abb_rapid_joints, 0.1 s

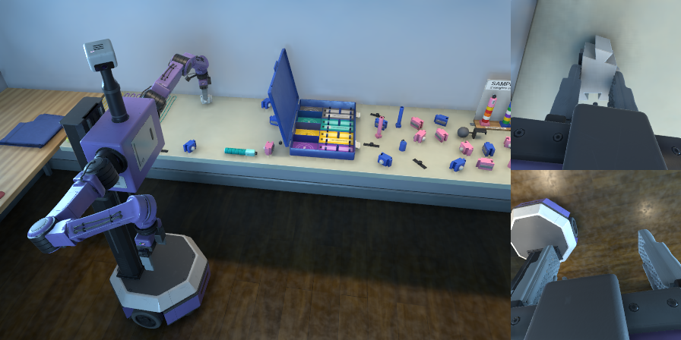R joints 103 102 96 117 43 139 142, 350 -481 250, 0 0 -100, 0 -100 0, 94. L joints 147 72 -72 47 39 -71 -56, 102 836 53, 0 0 -100, 32 -95 0, 34. Torso joints 687. Base. Camera 876 -1230 1298, -18 74 -65, 98 19 -5
T_ROB_R: MoveAbsJ [103.3,102.4,96.3,116.7,42.9,139.2,141.7], vmax, fine, tool0;
T_ROB_R: g_MoveTo 94.0;
T_ROB_L: MoveAbsJ [146.7,71.7,-72.3,46.8,38.6,-70.9,-55.8], vmax, fine, tool0;
T_ROB_L: g_MoveTo 34.4;
Set_torso [687.4];
Set_base [0.0,0.0,0.0];

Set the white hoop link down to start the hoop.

T_ROB_R: MoveAbsJ [103.3,102.5,96.2,116.5,43.0,139.0,141.7], vmax, fine, tool0;
T_ROB_L: MoveAbsJ [151.0,60.7,-80.9,59.8,44.0,-70.2,-54.7], vmax, fine, tool0;
T_ROB_L: g_MoveTo 24.6;
Set_base [-0.2,0.0,0.0];
